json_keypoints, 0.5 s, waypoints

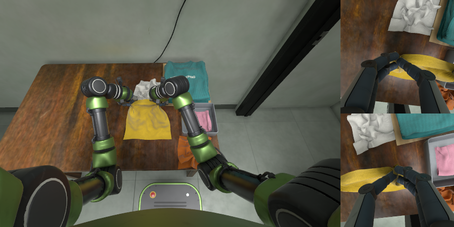R 547 52 194, 28 2 -96, -10 -99 -5, 0, tips 0 -9 146, 12 3 147, -12 3 147. L 546 209 197, 30 -1 -96, 14 -99 6, 0, tips 0 7 145, 12 -5 146, -12 -5 147. Base. Head 0 60. Camera 100 1 859, 50 0 -87, 0 -100 0
{"right": {"points": [513.0, 49.5, 308.6, 547.8, 62.1, 194.0, 545.8, 42.2, 193.0], "thumb": [0.0, -9.0, 145.7], "index": [11.5, 3.1, 146.9], "middle": [-11.5, 3.0, 146.9]}, "left": {"points": [510.5, 210.4, 311.2, 547.4, 199.3, 197.1, 544.5, 219.0, 196.0], "thumb": [0.0, 7.2, 145.0], "index": [11.5, -5.2, 146.5], "middle": [-11.5, -4.7, 147.0]}, "base": [0.0, 0.0, 0.000], "head": [-0.001, 1.049]}

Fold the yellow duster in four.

{"right": {"points": [548.4, 53.3, 371.2, 595.4, 63.1, 260.7, 591.8, 43.5, 259.3], "thumb": [0.0, 3.4, 140.0], "index": [11.5, -6.8, 142.1], "middle": [-11.5, -6.9, 141.9]}, "left": {"points": [556.7, 212.9, 374.5, 595.4, 201.4, 261.1, 592.4, 221.2, 259.8], "thumb": [0.0, -3.5, 140.3], "index": [11.5, 3.3, 142.9], "middle": [-11.5, 5.0, 142.9]}, "base": [0.0, -0.8, 0.000], "head": [0.002, 1.049]}
